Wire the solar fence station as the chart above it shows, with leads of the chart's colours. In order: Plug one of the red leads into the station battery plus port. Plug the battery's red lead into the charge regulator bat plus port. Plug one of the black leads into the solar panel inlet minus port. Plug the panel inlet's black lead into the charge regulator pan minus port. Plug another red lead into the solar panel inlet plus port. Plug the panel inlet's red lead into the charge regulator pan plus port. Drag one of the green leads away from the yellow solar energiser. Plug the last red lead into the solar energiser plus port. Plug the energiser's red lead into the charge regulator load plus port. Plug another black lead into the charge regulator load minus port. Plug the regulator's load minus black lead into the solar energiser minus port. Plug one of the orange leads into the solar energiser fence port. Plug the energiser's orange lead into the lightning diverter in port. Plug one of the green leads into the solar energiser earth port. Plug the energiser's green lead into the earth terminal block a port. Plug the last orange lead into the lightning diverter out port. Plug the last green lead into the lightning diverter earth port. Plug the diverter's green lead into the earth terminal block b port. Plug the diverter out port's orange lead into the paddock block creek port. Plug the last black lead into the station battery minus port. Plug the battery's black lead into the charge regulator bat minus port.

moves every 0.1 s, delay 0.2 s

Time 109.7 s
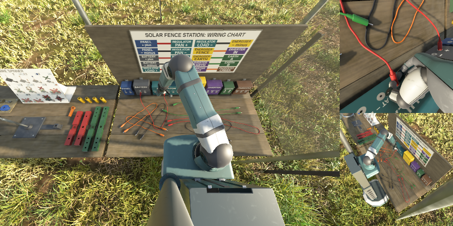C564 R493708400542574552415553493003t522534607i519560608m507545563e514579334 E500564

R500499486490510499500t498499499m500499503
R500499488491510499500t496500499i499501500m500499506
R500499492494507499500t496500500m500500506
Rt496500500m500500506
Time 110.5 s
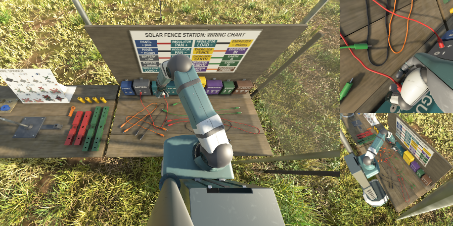C564 R493709391551582527415553500009t518530606i518564607m507544571e513579333 E500564

R501503500i501495500
Ri500495500
Rt500501500i501495500
R500500501t500501500i501495500
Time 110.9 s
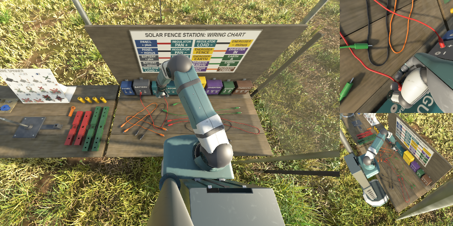C564 R493709391551582527415553500003t518534606i518560608m507544574e513579333 E500564

R500500503t500502500i501495500
R500500505500501500500t500503500i500495500
R500500507t500503500i500498500
R500499509t500504498i501495498m500500499
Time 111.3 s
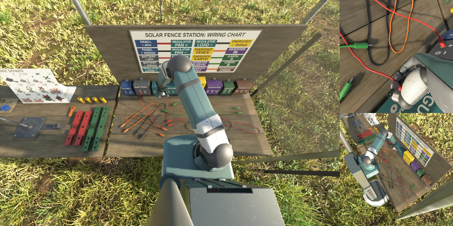C564 R493709392551582527415553500000t518536606i519554608m507544574e513580334 E500564

R500499512t501514491i503487491m500500497
R500500512t502521485i505480484
R500499513501501501500t502523484i505478483m500500497
Rm500500497
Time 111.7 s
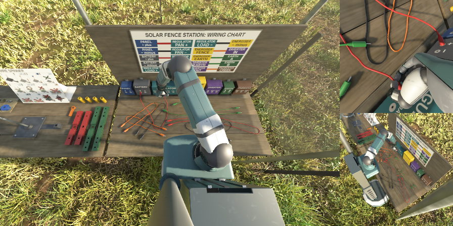C564 R493710394551582527415553500000t519538606i519553608m507544573e513581335 E500564

R500498512t501521486m500500497
Rm500500497
Rm500500497
R500499511i505479484
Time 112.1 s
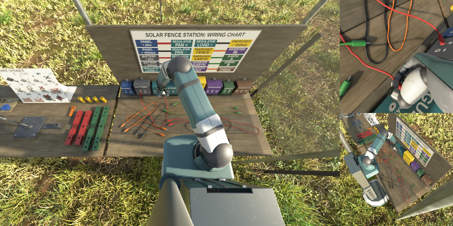C564 R494710395552581527415553501000t520539605i519553607m507544569e513581336 E500564

R500499506t500514492i503486490m499500500
R500499500500500500500t498499499i500502498m499501503
R500499500500500500500t497489502i498514500m500501505
R499498500t498487503i498516501
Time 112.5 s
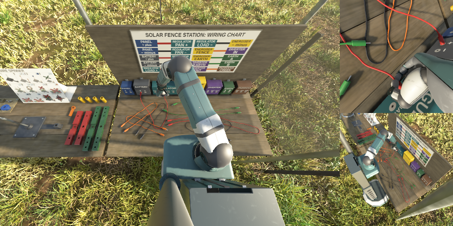C564 R494710395551581527415553501000t520539605i519553607m507544566e514581336 E500564

R496494497500499500500t498487503i498514501m500500502
R493488493t499494500i499505500m500499503
R491479491500498500500t500498499i499500500
R495470491t500501499i500498500
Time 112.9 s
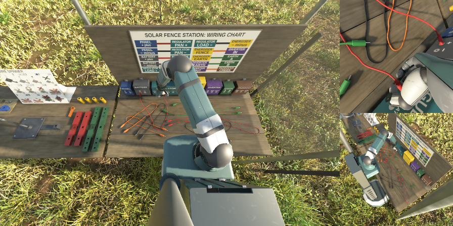C564 R493708393551582528415553500015t517527607i517569608m506545571e513579334 E500564

R514467492501503501500
R537470495501509501500
R555481499502514502500
R564491503502517502500
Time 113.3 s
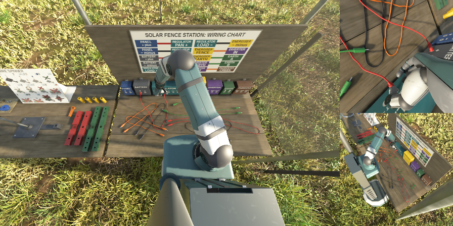C564 R493698390550582528415552501016t517525606i517569607m506544574e515570329 E500564

R568497503503518502500
R569499500503518502500
R569500496503519502500
R569502493503519502500
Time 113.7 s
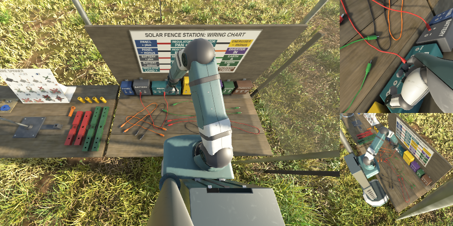C564 R517692389553582519416549522016t517525606i517568607m506544574e528561328 E500564

R569503490503519501500
R569503486503519501500
R568503481504519501500
R566503477504520501500
